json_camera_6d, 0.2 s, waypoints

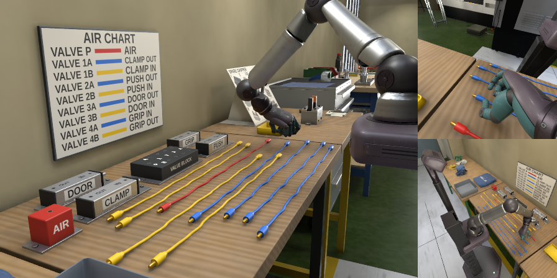R 285 -16 1379, 21 74 64, 91 8 -40, 14, tips 17 27 106, 17 68 108, 6 44 74, -10 40 66, -21 39 60. Base. Camera 366, -2 -97 -24
{"arm": {"position": [0.285, -0.016, 1.379], "rotation": [0.348, -0.666, 0.660, 0.913, 0.082, -0.399], "gripper": 0.014, "thumb": [0.017, 0.027, 0.106], "index": [0.017, 0.068, 0.108], "middle": [0.006, 0.044, 0.074], "ring": [-0.010, 0.040, 0.066], "little": [-0.021, 0.039, 0.060]}, "base": [0.000, 0.000, 0.000]}

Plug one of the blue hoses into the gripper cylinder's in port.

{"arm": {"position": [0.290, -0.003, 1.388], "rotation": [0.373, -0.666, 0.646, 0.900, 0.090, -0.427], "gripper": 0.014, "thumb": [0.017, 0.027, 0.106], "index": [0.018, 0.067, 0.107], "middle": [0.006, 0.044, 0.075], "ring": [-0.010, 0.040, 0.067], "little": [-0.021, 0.039, 0.060]}, "base": [0.000, 0.000, 0.000]}
